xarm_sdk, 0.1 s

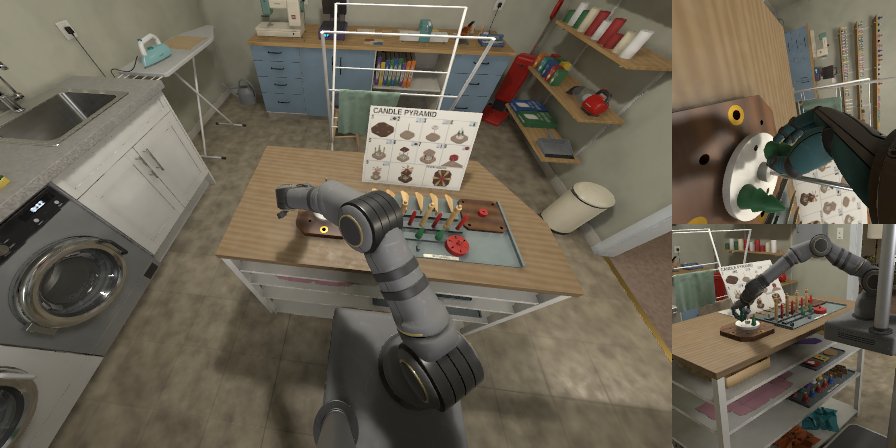R 550 303 86, 21 -44 -87, 96 28 8, 18, tips 13 23 104, 20 53 106, 6 54 105. Base. Camera 12 168 708, 58 6 -81, 11 -99 0
arm.set_servo_cartesian([550.3, 302.7, 85.9, 174.6, 28.9, 103.9])
arm.set_gripper_position(189)
arm.move_thumb(12.6, 23.2, 104.0)
arm.move_index(20.2, 53.5, 105.5)
arm.move_middle(5.7, 54.1, 105.0)
base.move(0.0, 0.0, 0.0)

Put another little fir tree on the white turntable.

arm.set_servo_cartesian([552.1, 303.3, 79.1, 175.4, 26.9, 104.8])
arm.set_gripper_position(34)
arm.move_thumb(13.5, 34.2, 100.9)
arm.move_index(19.0, 46.5, 103.5)
arm.move_middle(5.5, 49.1, 103.2)
